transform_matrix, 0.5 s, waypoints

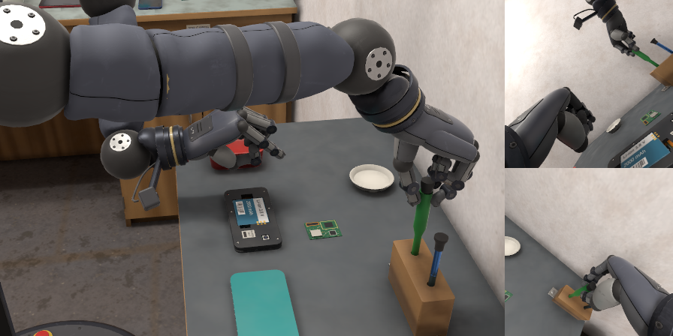R 667 -227 1033, 2 1 -100, 95 31 3, 7, tips 15 33 124, 24 53 126, 6 56 125, -10 43 56, -22 42 51. L 485 -37 961, 84 25 -49, -51 3 -86, 0, tips 21 -44 80, 18 -48 125, 6 -43 74, -10 -40 67, -22 -39 60. Base. Camera 509 -868 1489, -6 83 -56, 100 7 -1
right matrix: -0.310 0.950 0.023 0.667 0.951 0.310 0.011 -0.227 0.003 0.025 -1.000 1.033; gripper: 0.007; thumb: 0.015 0.033 0.124; index: 0.024 0.053 0.126; middle: 0.006 0.056 0.125; ring: -0.010 0.043 0.056; little: -0.022 0.042 0.051
left matrix: 0.198 -0.511 0.837 0.485 -0.969 0.027 0.246 -0.037 -0.148 -0.859 -0.489 0.961; gripper: 0.000; thumb: 0.021 -0.044 0.080; index: 0.018 -0.048 0.125; middle: 0.006 -0.043 0.074; ring: -0.010 -0.040 0.067; little: -0.022 -0.039 0.060
base: 0.000 0.000 0.000

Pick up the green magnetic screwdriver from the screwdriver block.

right matrix: -0.317 0.948 0.022 0.666 0.948 0.317 0.009 -0.228 0.001 0.024 -1.000 1.038; gripper: 0.000; thumb: 0.016 0.047 0.120; index: 0.021 0.043 0.121; middle: 0.006 0.051 0.123; ring: -0.011 0.042 0.056
left matrix: 0.198 -0.511 0.836 0.485 -0.969 0.028 0.246 -0.037 -0.149 -0.859 -0.490 0.962; index: 0.017 -0.047 0.124; middle: 0.006 -0.043 0.075
base: 0.001 0.000 0.000
